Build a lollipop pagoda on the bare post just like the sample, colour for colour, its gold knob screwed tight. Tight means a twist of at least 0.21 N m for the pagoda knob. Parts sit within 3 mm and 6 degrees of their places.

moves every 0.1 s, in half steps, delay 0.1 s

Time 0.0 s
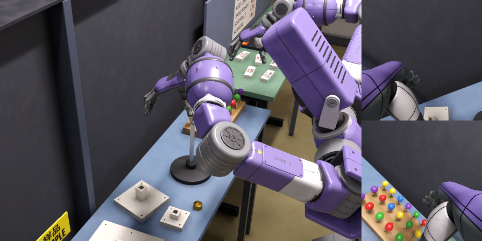C533 R565681625500600500403500522096t515488623i521606624m504606625r487607622e652624585 L495671522500600500597500478096t515512623i521394624m504394625r487393622e524647444

hold
E510500
E535500
E568500
E593500
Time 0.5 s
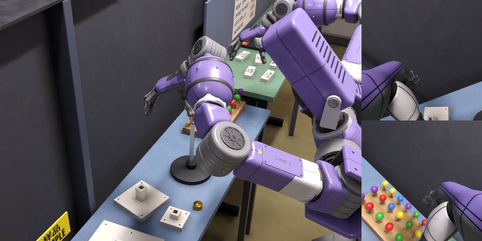C533 R565681625500600500403500522096t515488623i521606624m504606625r487607622e652624585 L495671522500600500597500478096t515512623i521394624m504394625r487393622e524647444

E601500
E587500
E556500
hold
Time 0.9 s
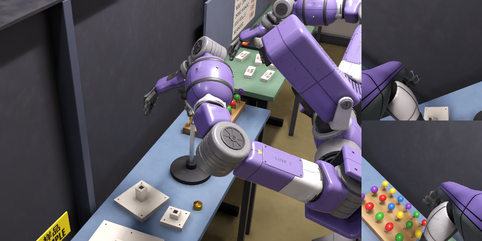C533 R565681625500600500403500522096t515488623i521606624m504606625r487607622e652624585 L495671522500600500597500478096t515512623i521394624m504394625r487393622e524647444

hold
hold
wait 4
Lr500502501
Li501500500m501500500r500525500
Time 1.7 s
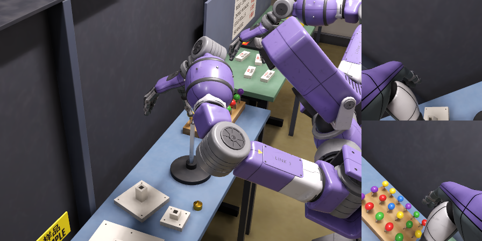C533 R565681625500600500403500522096t515488623i521606624m504606625r487607622e652624585 L495671522500600500597500478096t515512623i521394624m504394625r487393622e524647444

Li502500500m502500500r501555484
Li502500500r502560458
Lr502539446
Lr501512463
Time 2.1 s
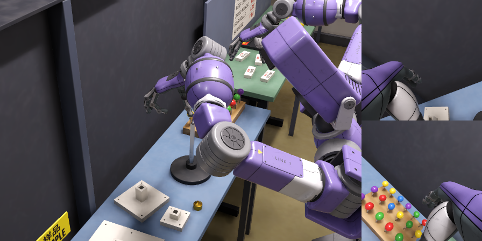C533 R565681625500600500403500522096t515488623i521606624m504606625r487607622e652624585 L495671522500600500597500478096t515512623i523394624m506394625r489459584e524647444

Li501500500r501501484
Lr501500495
hold
Rr500498500
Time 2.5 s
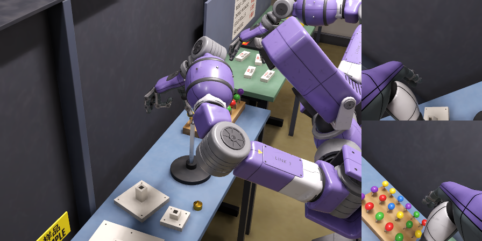C533 R565681625500600500403500522096t515488623i521606624m504606625r487607622e652624585 L495671522500600500597500478096t515512623i524395624m506394625r490460566e524647444

Ri501500500m501500500r500475500
Ri502500500m502500500r501445484
Rr502441459
Rr503461446
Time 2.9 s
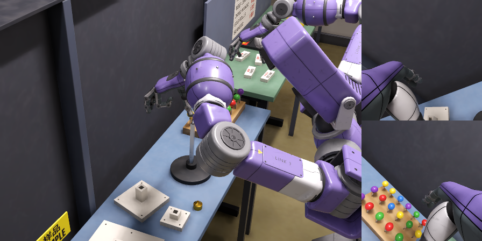C533 R565681625500600500403500522096t515488623i523605624m506606625r488553606e652624585 L495671522500600500597500478096t515512623i524395624m506394625r490460566e524647444

Ri501500500r502488464
Rr501498484
Rr500500495
B500500498
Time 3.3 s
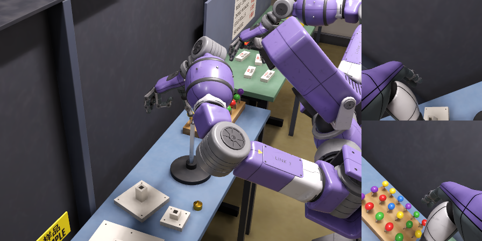C533 R565681625500600500403500522096t515488623i524605624m506606625r490540568e652624585 L495671522500600500597500478096t515512623i524395624m506394625r490460566e524647444

B499502488
B498504471
B497507452
B497509441
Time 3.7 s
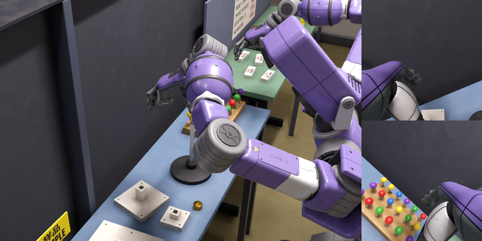C533 R576681628500600500404500530096t515488623i524605624m506606625r490540566e660624581 L498671530500600500596500470096t515512623i524395624m506394625r490460566e521647451

B497509439
B497508445
B498506459
B499503478
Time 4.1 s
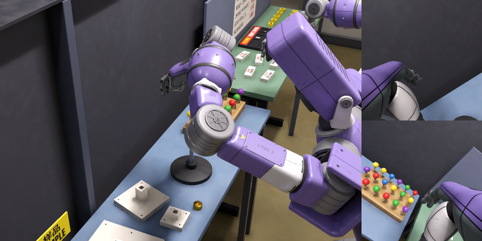C533 R599681630500600500410500544096t515488623i524605624m506606625r490540566e674624571 L507671546500600500590500456096t515512623i524395624m506394625r490460566e517647464

hold
hold
hold
hold
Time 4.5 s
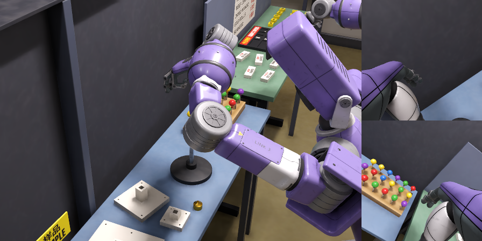C533 R600681631500600500411500545096t515488623i524605624m506606625r490540566e675624571 L507671548500600500589500455096t515512623i524395624m506394625r490460566e517647465

hold
R498502498
R491506493496498503500
R481512483493494507500
R469518473488488512500e501512516
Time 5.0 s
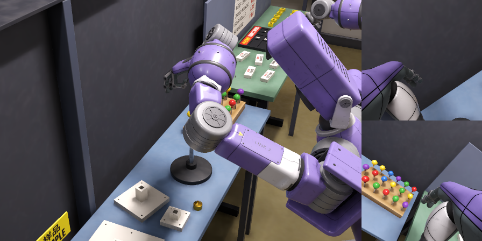C533 R598682629498600498410499543096t515488623i524605624m506606625r490540566e676625572 L507671548500600500589500455096t515512623i524395624m506394625r490460566e517647465

R457522461482484515500e497514521
R445526449477482520500e497520529
R437526438474482525500e500528535
R429524427471480529500e501534540
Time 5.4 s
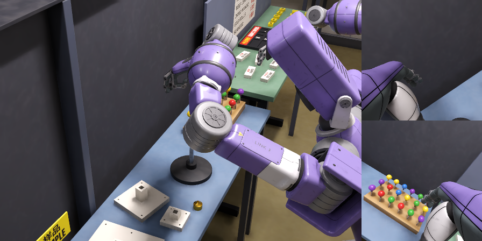C533 R587687618485597482406492533096t515488623i524605624m506606625r490540566e675629577 L507671548500600500589500455096t515512623i524395624m506394625r490460566e517647465

R428518421467480534500e499540543
R425510417464482539500e498546545
R423500416461486543500e496556549
R424488426461492545500e496560549
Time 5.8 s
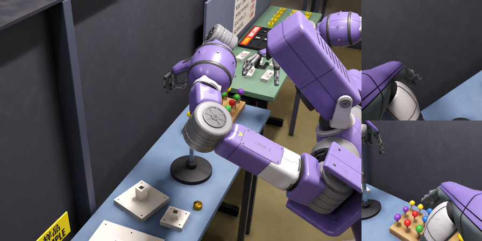C533 R570688600465583456407474525096t515488623i524605624m506606625r490540566e674638587 L507671548500600500589500455096t515512623i524395624m506394625r490460566e517647465

R425478442463500547500e497572551
R422468471468514548500e497584551
R423464513479532544500e494592546
R430468555491546532500e491594540
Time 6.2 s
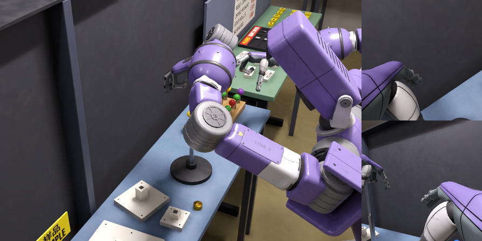C533 R553681593437556445422452540096t515488623i524605624m506606625r490540566e673654597 L507671548500600500589500455096t515512623i524395624m506394625r490460566e517647465

R443478583501552516500
R453488593507552505500e479572530
R461500592509550492500e471568529
R468512576510542478500e463562531
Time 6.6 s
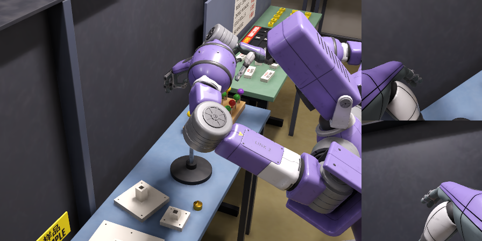C533 R542679612420553472443447563096t515488623i524605624m506606625r490540566e669669603 L507671548500600500589500455096t515512623i524395624m506394625r490460566e517647465

R475518555509532470500e454546528
R479522532510522464500
R484526515509514458500
R491522495508504454500e443510522 Le500502500
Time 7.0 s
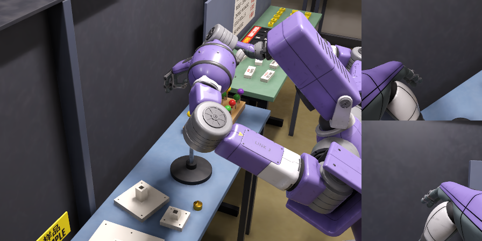C533 R538684620433573489442457569096t515488623i524605624m506606625r490540566e658677608 L507671548500600500589500455096t515512623i524395624m506394625r490460566e517647465

R497518482510496452500e445502520
R504512473512490451500e446492515 Le500500500
R511512468512486451500e450490515
R517504467513482455500e453484510
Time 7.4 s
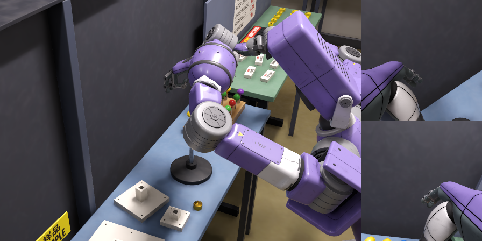C533 R540688615462592492426475562096t515488623i524605624m506606625r490540566e647676612 L507672548500600500589500455096t515512623i524395624m506394625r490460566e517647465

R519500470511482460500e461480507 Le502496498
R522494472510482464500e466478504
R523492478509484468500e468480501
R521490480508486474500e474480500
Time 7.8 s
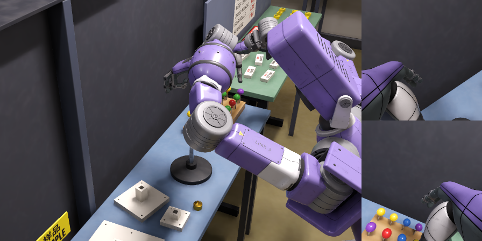C533 R545688609488599496414492551096t515488623i524605624m506606625r490540566e640672613 L507671548500600500589500455096t515512623i524395624m506394625r490460566e517646465

R518494485506490479500e484486501
R514494489506492485500
R507496495
R502498498501498496500
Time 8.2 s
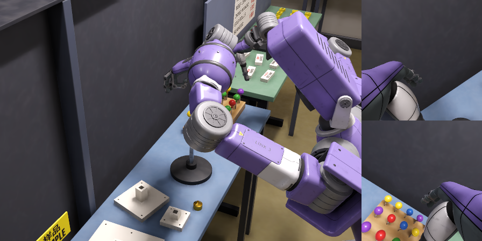C533 R549687607499600500411499545096t515488623i524605624m506606625r490540566e637670613 L507671548500600500589500455096t515512623i524395624m506394625r490460566e517646465

R500500500
R500500500500500500500
hold
R498498502t500503501i500494501m500497500 L497502496t500497501i500506501m500503500
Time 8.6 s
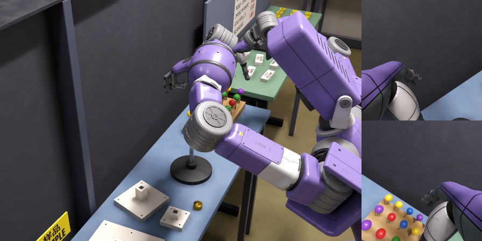C533 R549687607500600500411500545096t515488623i524605624m506606625r490540566e637670613 L507671548500600500589500455096t515512623i524395624m506394625r490460566e517646465

R489496516t500508501i500489501m500492500 L487510474502500500500t500492501i500512501m500508500
R477492532t500512501i500486501m500488500 L475520447506500497500t500488501i500514501m500512500
R472496537t500511500i500488500m500488500 L463530423508498497500t500489500i500512500m500512500
R472504539t500511500i500489500m500488500 L454538408509498494500t500489500i500511500m500512500
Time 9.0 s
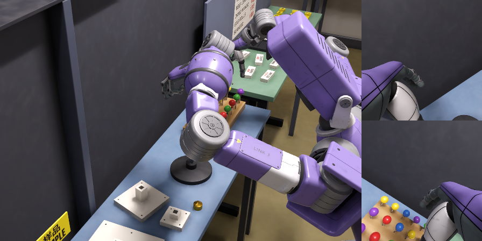C533 R545685613500600500411500545079t515499624i524591626m506595625r490540566e634669613 L503675538501600503589500455078t515501624i524410626m506405625r490460566e513651454

R474520537t500513500i500489500m500488500 L454542406511498494500t500487500i500511500m500512500
R477530534t500514500i500489500m500488500 L453542404511498494500t500486500i500512500m500512500e499548385
R485526521t500512500i500488500m500488500 L453540403513498494500t500488500i500505500m500512500e510546383
Rt500511500i500488500m500488500 L453536403513498492500t500496500i500505500m500505500e520546389
